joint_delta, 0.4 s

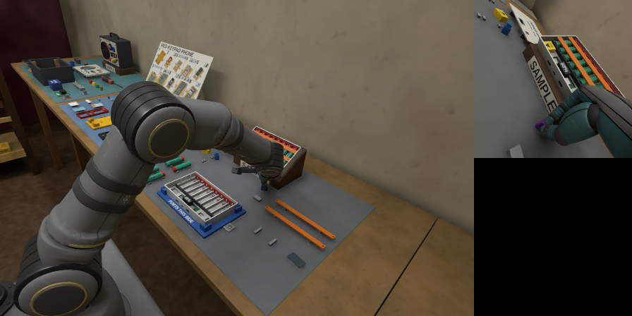R joints 19 29 18 99 50 24 -80, 582 49 21, 12 7 -99, 83 54 14, 0, tips 13 32 104, 14 47 105, 5 37 57. Torso joints 470. Base. Camera 52 -359 508, 60 61 -52, 73 -68 6

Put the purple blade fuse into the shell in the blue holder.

R488449471492439601545500t501507498i501494497m500500497 B500500500
